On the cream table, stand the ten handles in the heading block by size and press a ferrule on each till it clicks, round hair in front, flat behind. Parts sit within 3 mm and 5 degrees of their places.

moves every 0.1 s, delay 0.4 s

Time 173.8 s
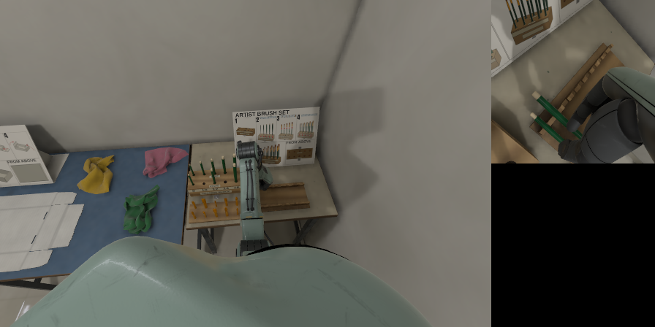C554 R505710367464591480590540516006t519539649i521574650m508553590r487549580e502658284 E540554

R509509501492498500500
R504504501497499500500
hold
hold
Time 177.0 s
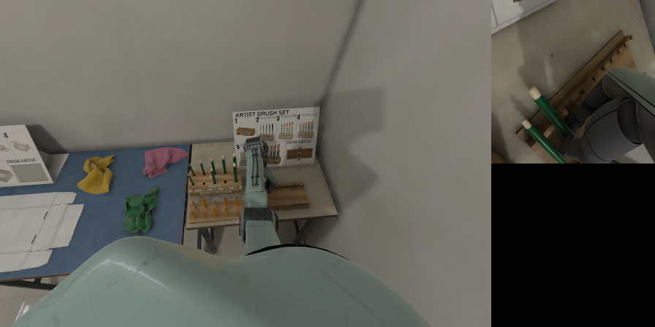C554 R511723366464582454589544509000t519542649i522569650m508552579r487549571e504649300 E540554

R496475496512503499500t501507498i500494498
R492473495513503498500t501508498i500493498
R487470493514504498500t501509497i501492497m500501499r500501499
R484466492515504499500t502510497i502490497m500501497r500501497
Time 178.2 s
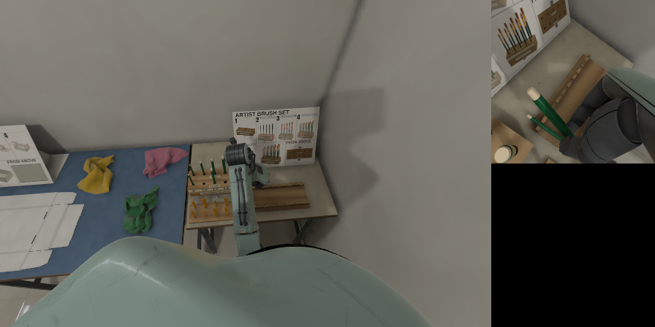C554 R498688361469594513594528517000t519543649i522569650m508554576r486552568e499664268 E540554

R483479498517504498500
R483486501517504499500
R483493502517504499500
R484498504517504499500
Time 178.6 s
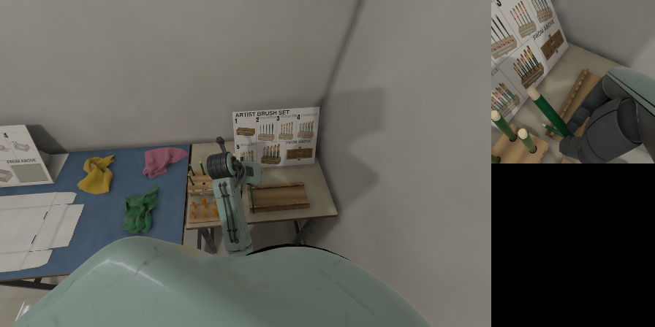C554 R490674359473589537596521518000t519543649i522569650m508554576r486552568e498666260 E540554

R485503507517504498500
R485509509517504498500
R485513510517504498500
R486516511517504499500
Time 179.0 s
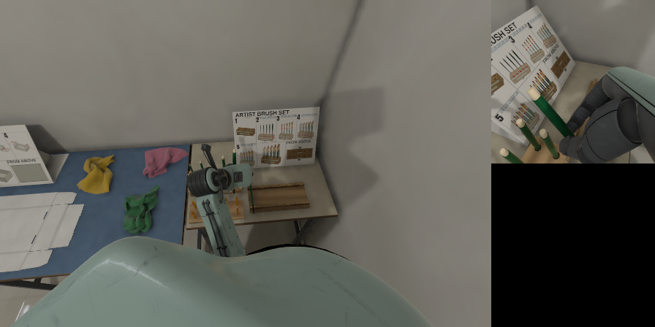C554 R483669361479577560598514516000t519543649i522569650m508554576r486552568e499667252 E540554

R486519512517504499500
R487520511516503498500
R489516509513502499500
R492511507509501500500
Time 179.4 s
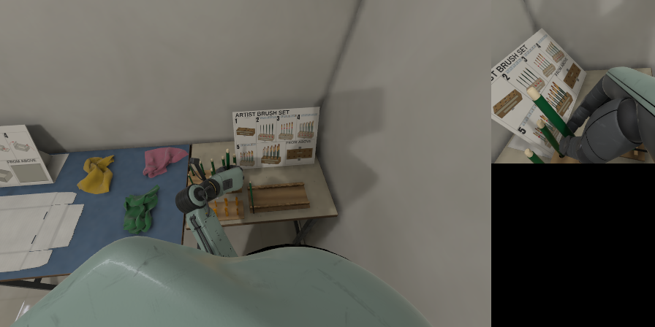C554 R477673367486560579599507512000t519543649i522569650m508554576r486552568e500667247 E540554

Rt502509497i501492497r500500499
R499501500501500500500t502506498i500494498
Rt502505499i500495499m500500502r500499502
Rm500499504r500498503
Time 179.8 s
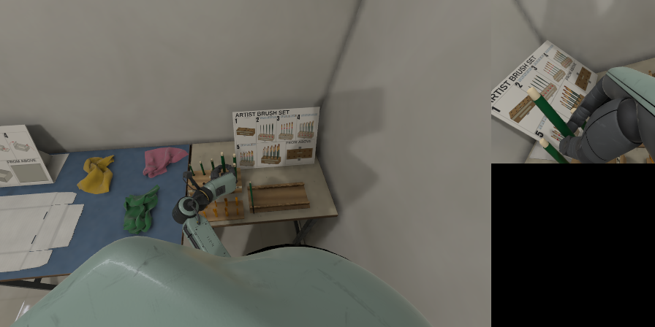C554 R473680371490543590600503509000t519543649i522569650m508554576r486552568e499667247 E540554

R500502500t501505499m500499504r500499504
R500507501500500498500m500500503r500499503
R500511500501500498500
R499512500501500499500
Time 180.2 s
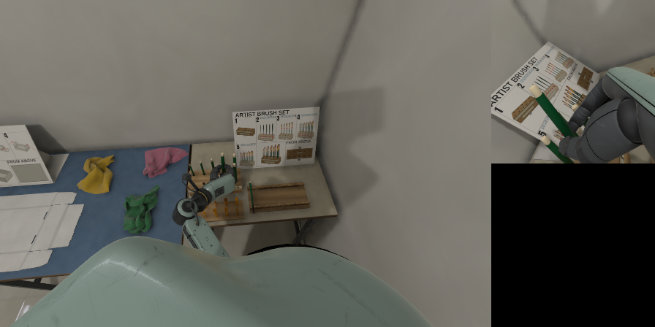C554 R472680371490542590600503510000t520542649i521570651m508553578r487551569e499667247 E540554

R500511500
R500509500
R500506500
R500503500
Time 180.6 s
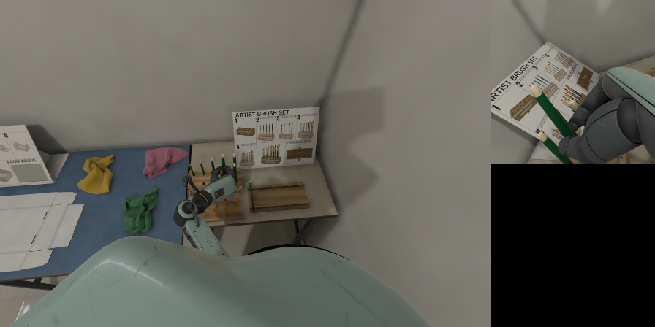C554 R472684372491541591600501509000t520542649i521570651m508553581r487550572e499667247 E540554

hold
hold
R500497500
R500494500
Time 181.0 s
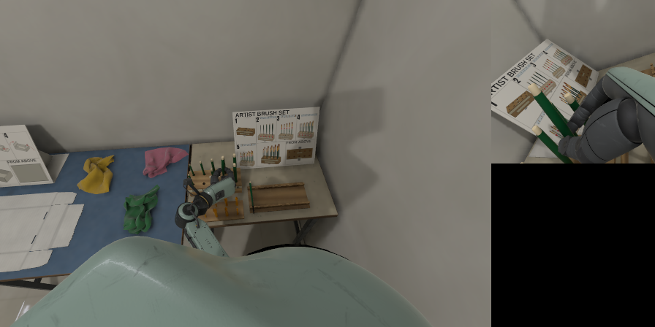C554 R472687372491541591600501510000t521542649i521570651m508553581r487550572e499667247 E540554

R500491500
R500489500
R500490500t499505498i501495498m500499501
R500493500
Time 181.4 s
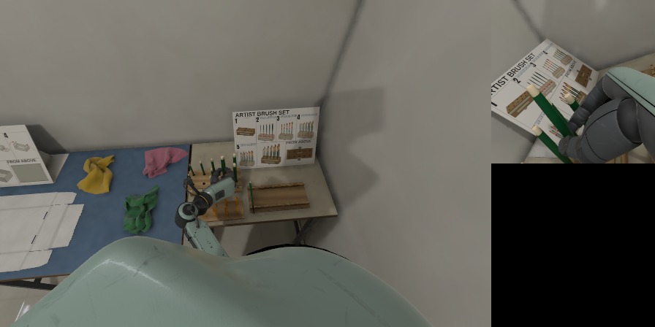C554 R472686372491541591600501509000t520543649i521569651m508553581r487550572e499667247 E540554

R500496500
hold
hold
R500504500500501502500
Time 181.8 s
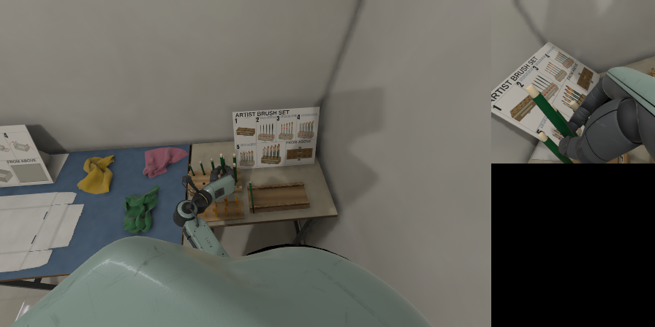C554 R472682372491542591600501510000t519542649i522569650m508552582r487550572e499667247 E540554

R501509500500501505500
R501510500500500504500
R501510500500499502500
R500509500
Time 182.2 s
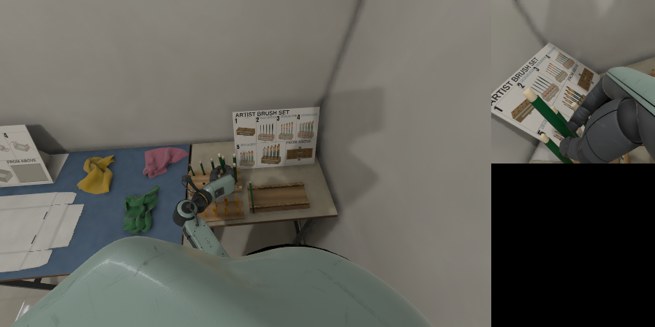C554 R472682372491541591600502509000t519542649i522569650m508552582r487550572e499667247 E540554

R500507499
hold
R500501500
hold
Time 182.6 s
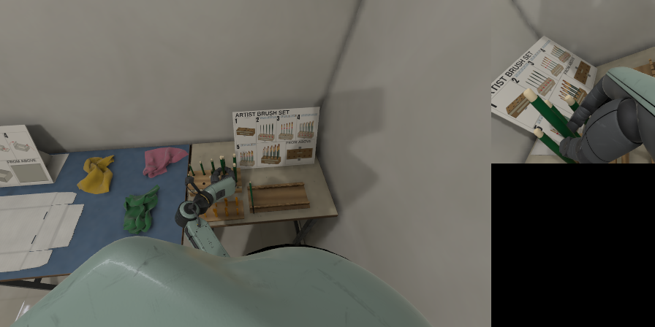C554 R472686372489541591599506509000t519542649i522569650m508552582r487550572e500667246 E540554

hold
R500506500
R500512500
R500521500
R500527500
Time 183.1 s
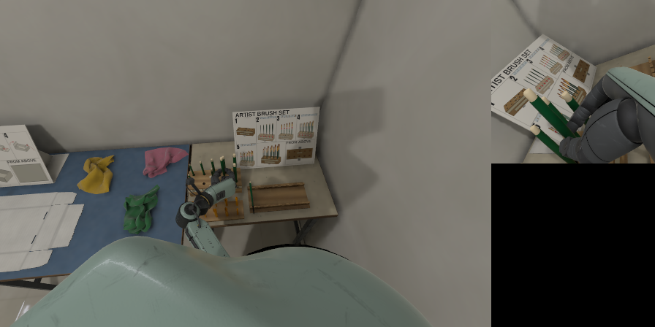C554 R472687372489541591599506509000t519542649i522569650m508552582r487550572e500667246 E540554

R500525499
R500519499t502507499i501494499
R500514500t502506499i501495499m500501499
R500509500t501504499i500496499
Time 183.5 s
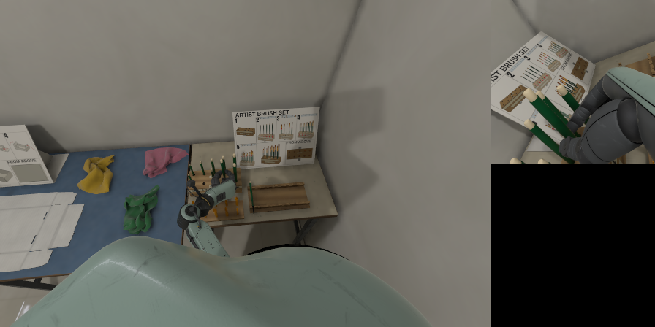C554 R472694372489541591599506509000t519542649i522569650m508552582r487550572e499667247 E540554

R500504500t500501499i500498499m500499500
Rt499499500i500500499m500499501
Ri500501500
Rt500499500i500501500
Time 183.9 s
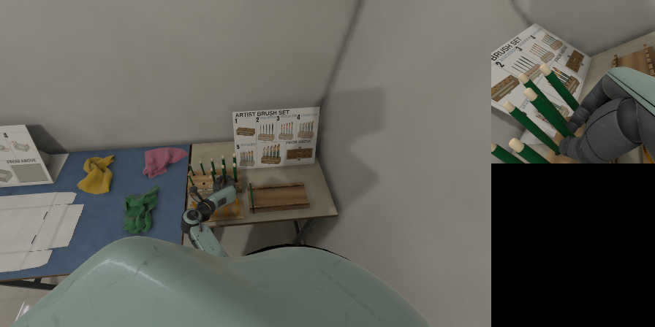C554 R472702372489541591599506509000t520543649i522570651m508553581r487550572e499667247 E540554

Ri500501500
Rt500497500i500503500
Rt500496500i499504500
Rt500497500m500500502r500500502
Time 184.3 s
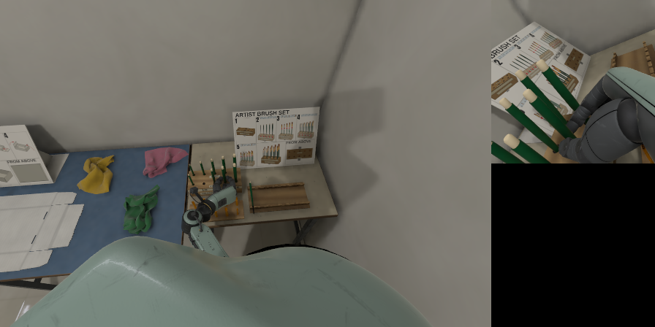C554 R472703372489541591599506509002t519541649i521571650m508552582r487550572e499667247 E540554

Rm500500503r500499504
Rt501500500r500499505
Rm500500503r500499504
R500499499r500500503
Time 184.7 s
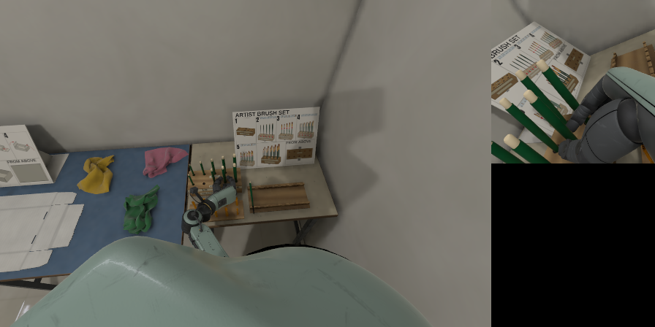C554 R472703372489541591599506509007t519537649i521574650m508552582r487550572e499667247 E540554

R501496493m500500503r500500502
R502491487m500500503
R503479481
R503468478t500503500i500498500
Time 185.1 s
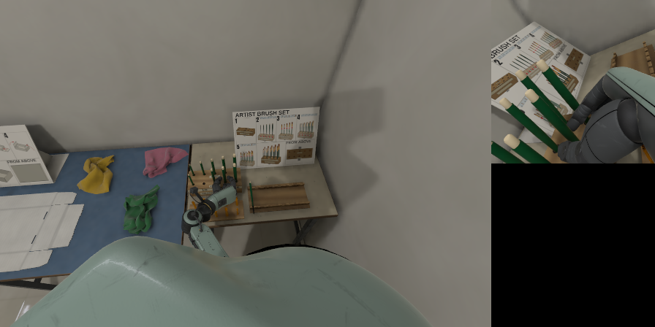C554 R472703372489541591599506509008t519537649i521575650m508552586r487548578e499667247 E540554

R502459481t501505499i501495499
R501453486t500502500i500498500
R502451488
R502450488
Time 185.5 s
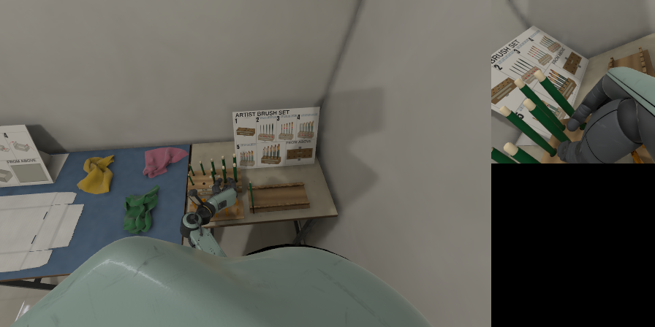C554 R473696365489541590599506509008t519537649i521575650m508552589r487548579e504667241 E540554

R503451488499500500500
R504455489497500500500
R508470494491499500500
R511487499486498501500
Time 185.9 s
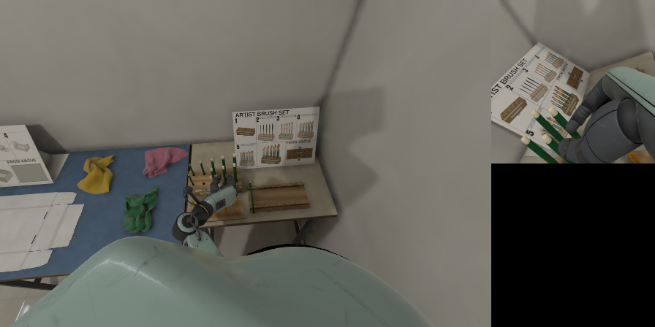C554 R474676358489542590599506510004t520540649i521573650m508552589r487548579e506667238 E540554

R513501503484497501500
R513510506483496500500
R512516507483496500500
R512520507483497501500
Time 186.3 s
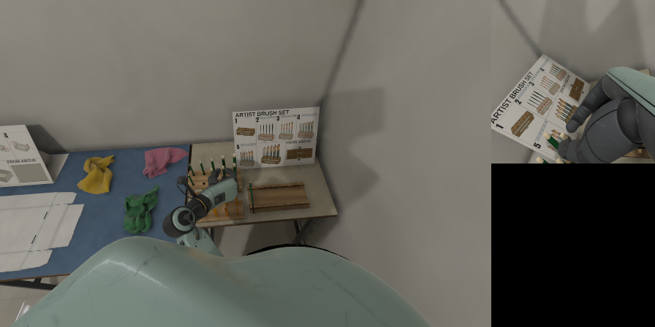C554 R476660354487551585599508510004t520540649i521573651m508552589r487548579e504667241 E540554

R512522508483497501500
R512522509483497500500
R512523508482497500500
R512523508482497501500
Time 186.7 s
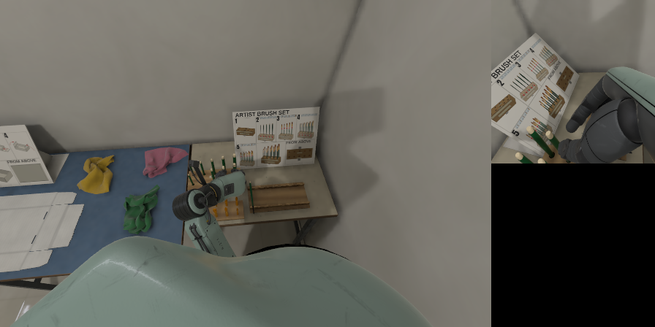C554 R481666356482570569598512514004t520540649i521573651m508552589r487548579e501667246 E540554

R512523509483496501500
R512523509483496500500
R512524509483497500500
R512524509483497500500
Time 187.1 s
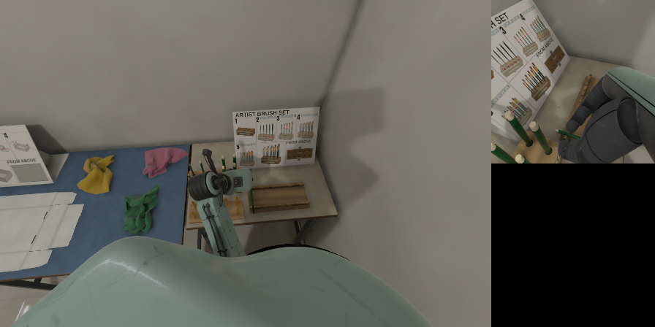C554 R487677359478586546597518515004t520540649i521573651m508552589r487548579e498666255 E540554

R512524509483496500500
R512524509483496501500
R512524509483497501500
R512524509483497500500
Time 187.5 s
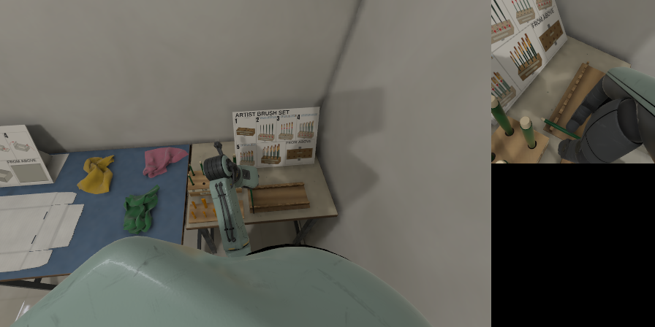C554 R492689361475594521596523515004t520540649i521573651m508552589r487548579e497664266 E540554

R511525509483496500500
R511525509483497500500
R511523509484497501500
R510521508486497501500
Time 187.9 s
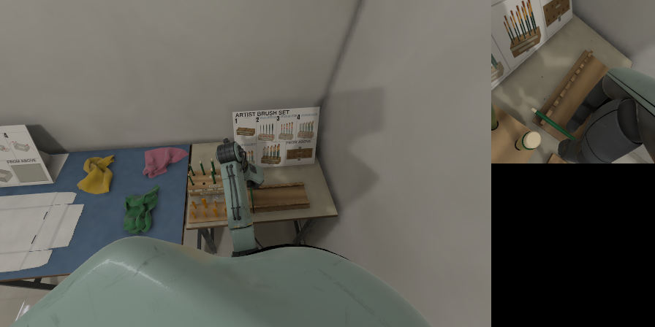C554 R497700364473596494595528513004t520540649i521573651m508552589r487548579e498660279 E540554

R509519507488497500500
R508517505490498500500
R505511503494498500500
R502504501498499500500
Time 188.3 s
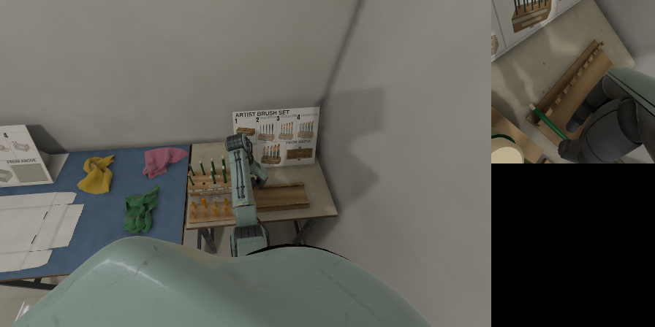C554 R502710367472590468594533510004t520540649i521573651m508552589r487548579e499652294 E540554

R500500500
hold
hold
R500503500
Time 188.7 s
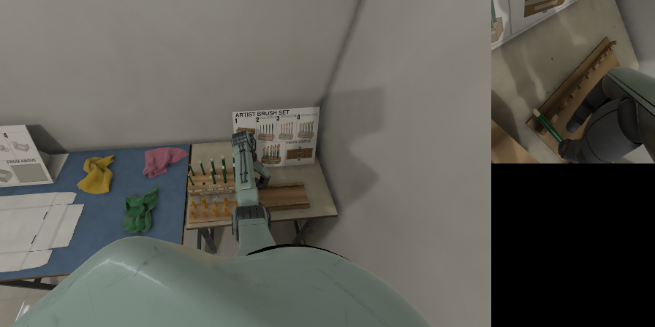C554 R504716368473585455593534509004t520540649i521573651m508552589r487548579e499647301 E540554

R499507499
R498510497500501500500
R498511497
R499511497
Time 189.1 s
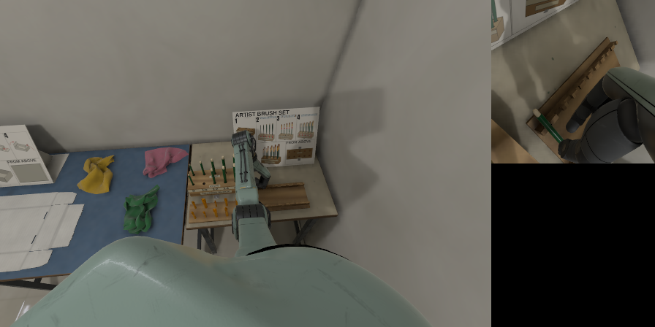C554 R504716368473585455594534509004t520540649i521573651m508552589r487548579e499647302 E540554

R499509498
R499506498
hold
hold
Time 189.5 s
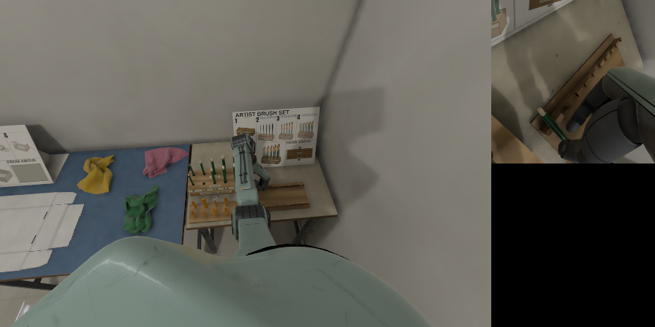C554 R504721367473585455594534508004t520540649i521573651m508552589r487548579e499648301 E540554

Rt500503500i501497500
Rt500506500i501494500
R500501500i501494500
Rt500501500i501494500
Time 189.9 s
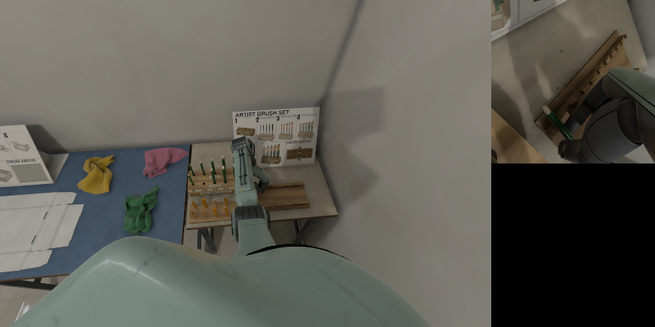C554 R503723367473585455594534508004t520540649i521573651m508552589r487548579e499648301 E540554

Rt500504499i500497499
Rt501508497i501494497m500500499r500500499
Rt501512496i501491496m500500496r500500496
Rt501508498i501494498
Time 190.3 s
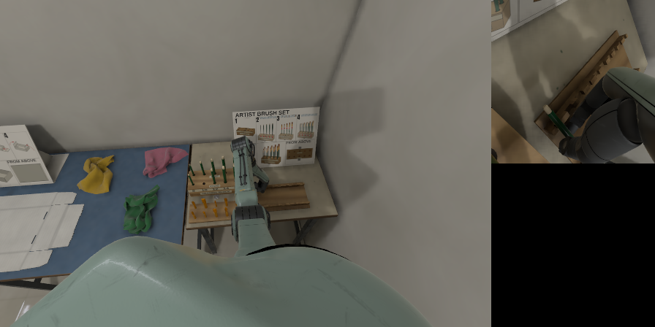C554 R503723367473585455594534508000t519543649i522568651m508552589r487548579e499648301 E540554

Rt500506499i500495499m500500496r500500496
Rt500505499i500496499m500500496r500500497
Ri501496499r500501497
R500498500501500500500m500501498
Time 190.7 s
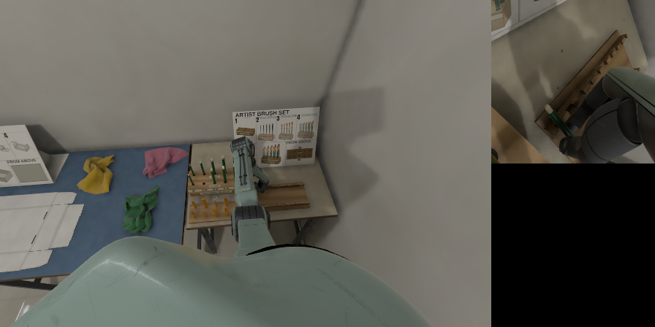C554 R503723367473585455594534508000t520544649i522567650m508552586r487549577e499648301 E540554

R500491499505501499500
R500483498509501499500
R498477496511501500500
R496475494512502500500t501506498i500494498m500500499
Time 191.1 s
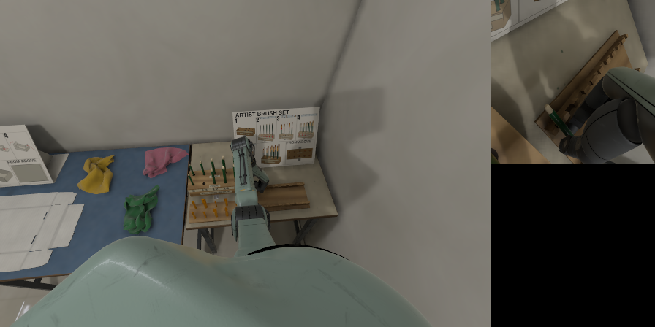C554 R503723367473585456594534508000t519544649i522567650m508552582r487549573e499648300 E540554

R494473493513502500500t502508498i501493498m500500498r500501499
R492470491513502500500t502508497i501492497m500500497r500501498
R490468489513502500500t502509497m500500497r500501497
R488465488514502500500i501491497m500501497r500501497
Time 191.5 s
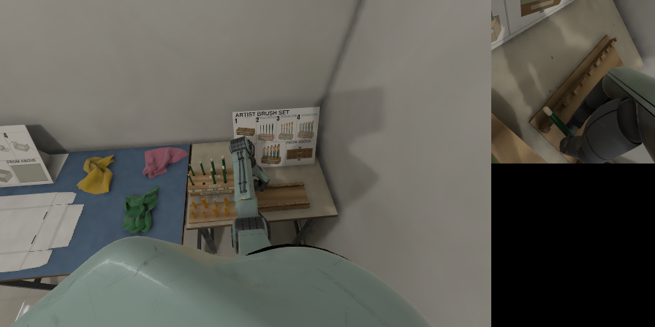C554 R503715366473591469594532511000t519544649i522567651m508553581r487549572e499655289 E540554

R487461488516502500500
R486458487517502500500r500501498
R486458486517503500500m500500499
R485461487517503500500
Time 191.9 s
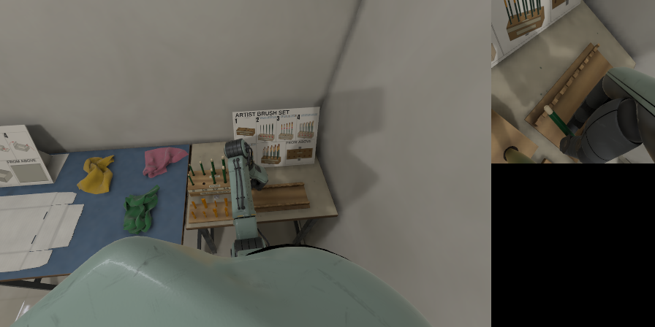C554 R499702363473596490595529515000t519545648i522567650m508553578r487551570e498661276 E540554

R482466490518502500500
R479472493518502500500
R476479496518503500500
R473487500518503500500
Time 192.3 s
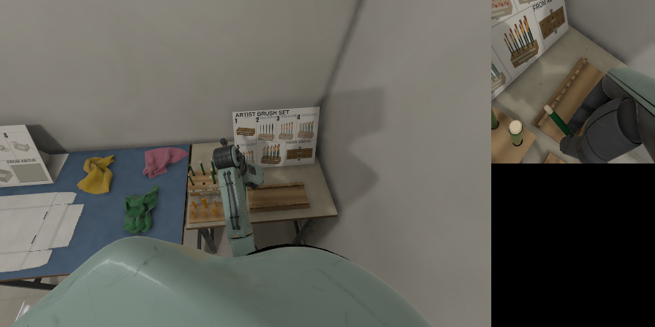C554 R493684359474595516596523518000t519545648i522567650m508554576r487552567e498665265 E540554

R470494504518502500500
R468501507519502500500
R465507509519502500500
R464510510518502500500
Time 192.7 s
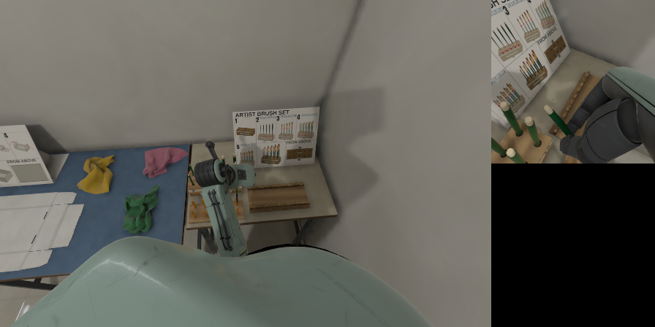C554 R484672357476587543597517520000t519545648i522567650m508554576r487552567e497666255 E540554

R463511511518503500500
R463511511519502500500
R463512511519502500500
R467511510516501500500
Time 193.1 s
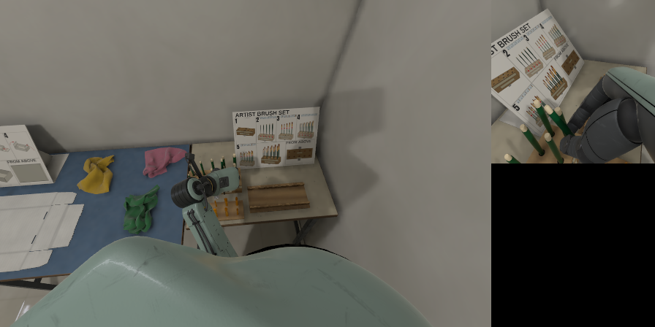C554 R469673362479572566597510520000t519545648i522567650m508554576r487552567e497667250 E540554

R474508508513501500500
R485505505508501501500
R494502501t501507498i501493498
hold
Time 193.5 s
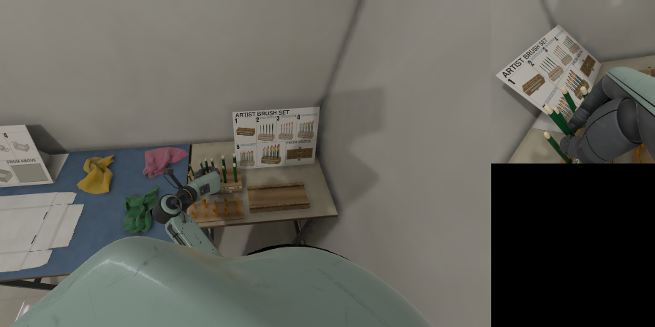C554 R453677367483551584598504518000t519545648i522567650m508554576r487552567e493666252 E540554

R501500500500499500500t501504499i501496499m500500501r500499502
Rm500499503r500499503
Rm500499504r500499504
R499502500m500499504r500499503
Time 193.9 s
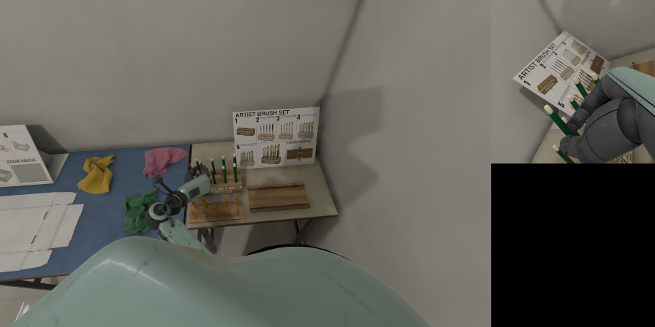C554 R448678369483542589598503517000t519545648i522567650m508554576r487552567e491666253 E540554

R498508500501500500500
R498511501
R499511501501500500500
R500510500
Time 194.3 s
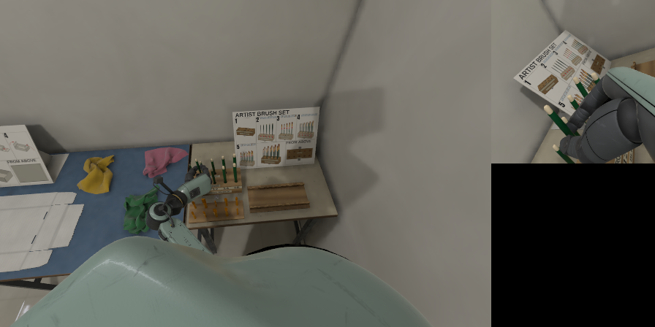C554 R448679369483542589598503518000t519544649i522567651m508553580r487551571e491666253 E540554

R500509500
R500505500
hold
hold
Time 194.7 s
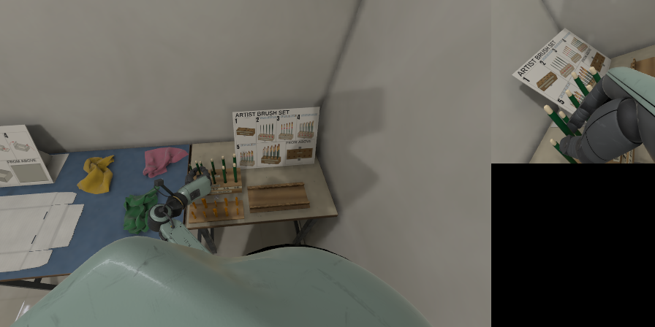C554 R447683370483541590598502518000t519544649i522567651m508553581r487550572e491666253 E540554

R500506500
R500513500
R500521500
R500527500
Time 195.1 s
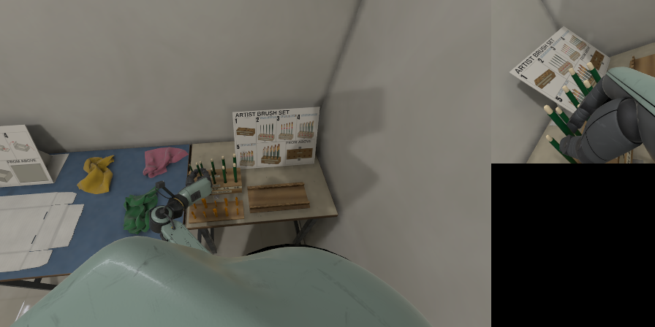C554 R447685370483541590598502518000t519544649i522567651m508553581r487550572e491666253 E540554

R500525500
R500519500
R500514499t502504499r500500501
R500509499t501503500i500496499
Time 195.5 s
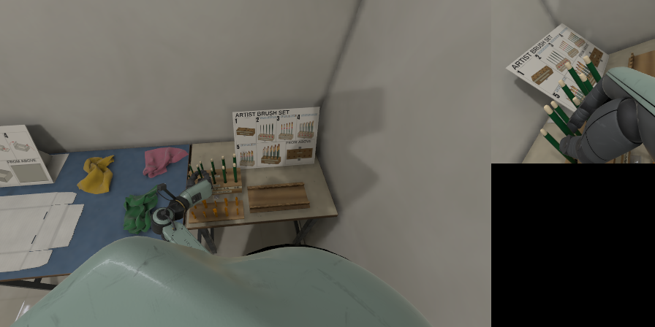C554 R447692370483541590598502518000t519544649i522567651m508553581r487550572e490666253 E540554

R500504500t500501500i500499500r500500499
R500501500t499500500i501500500r500500499
Rt499499500i500501500
hold
